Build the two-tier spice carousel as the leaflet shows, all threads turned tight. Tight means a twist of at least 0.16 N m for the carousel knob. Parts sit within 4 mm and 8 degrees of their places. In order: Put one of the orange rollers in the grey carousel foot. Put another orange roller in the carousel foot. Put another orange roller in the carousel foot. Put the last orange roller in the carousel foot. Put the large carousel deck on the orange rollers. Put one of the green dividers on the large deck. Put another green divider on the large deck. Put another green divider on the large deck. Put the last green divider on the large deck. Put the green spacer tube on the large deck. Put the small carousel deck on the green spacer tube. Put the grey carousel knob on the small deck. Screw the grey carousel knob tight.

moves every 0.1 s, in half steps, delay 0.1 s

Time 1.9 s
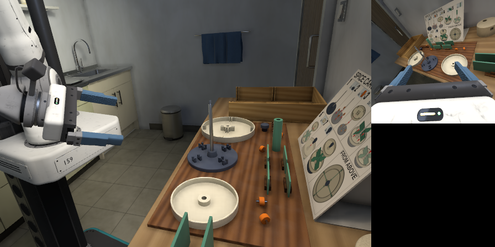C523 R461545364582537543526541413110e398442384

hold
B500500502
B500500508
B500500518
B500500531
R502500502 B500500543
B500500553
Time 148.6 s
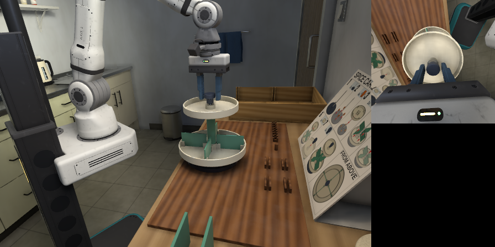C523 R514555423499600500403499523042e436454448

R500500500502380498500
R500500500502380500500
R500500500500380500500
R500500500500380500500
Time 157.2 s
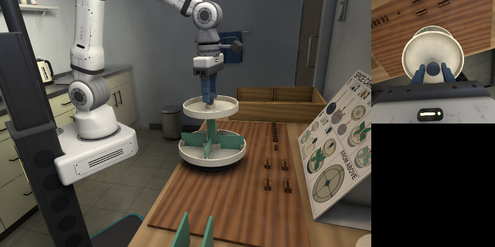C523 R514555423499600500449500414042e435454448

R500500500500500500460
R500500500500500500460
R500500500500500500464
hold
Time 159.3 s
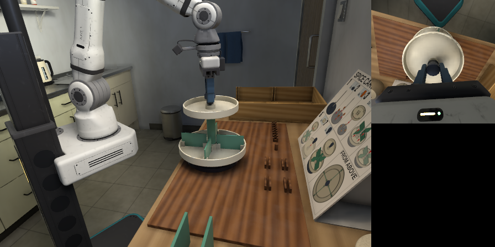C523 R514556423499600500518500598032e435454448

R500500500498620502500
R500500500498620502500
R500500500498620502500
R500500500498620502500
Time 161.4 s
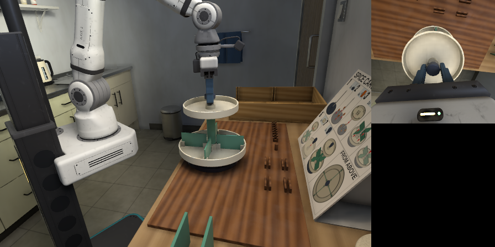C523 R514556423499600500492500400042e435454448

R500500500500476500500
R500500500502434500500
R500500500502402500500
R500500500500390500500
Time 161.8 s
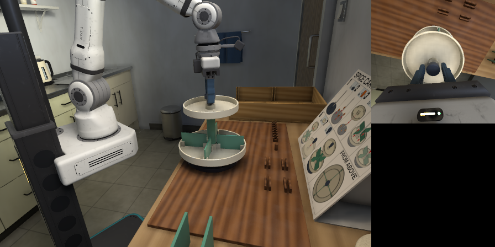C523 R514556423499600500520501402042e436454448

R500498500500388500500
R500498500500388500500
R500500500502388500500
R500500500502388500500
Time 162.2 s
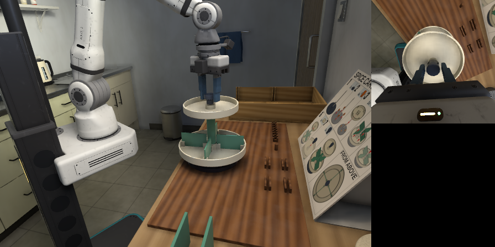C523 R514556423499600500577500436042e435454448

R500500500502390500500
R500500500500390500500
R500500500500388500500
R500500500500388500500
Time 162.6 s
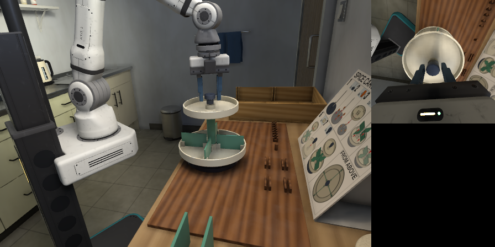C523 R514556423499600500598501517042e436454448

R500500500502388500500
R498500500502388500500
R500500500502388500500
R500500500500388500500
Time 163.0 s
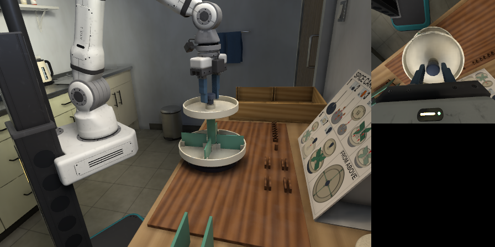C523 R514556423499600500565500576042e436454448

R500500500500388500500
R500498500500388500500
R500498500500388500500
R500500500500388500500
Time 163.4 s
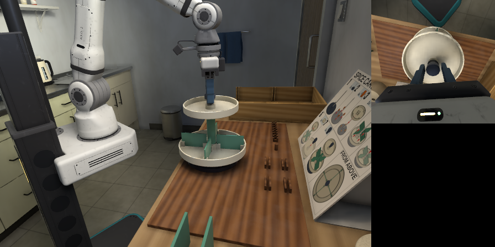C523 R514556423499600500484500599042e435454448

R500500500502390500500
R500500500502390500500
R500500500502388500500
R500500500500388500500
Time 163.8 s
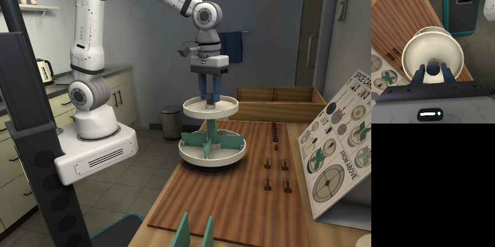C523 R514556423499600501420499560042e436454448

R500500500500388500500
R500500500500388500500
R500500500502412500500
R500500500500452500500
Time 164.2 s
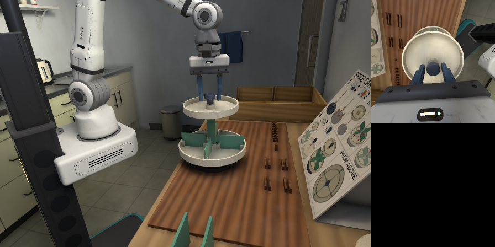C523 R514556423499600500401499487042e436454448

hold
hold
hold
R500498500500502500460
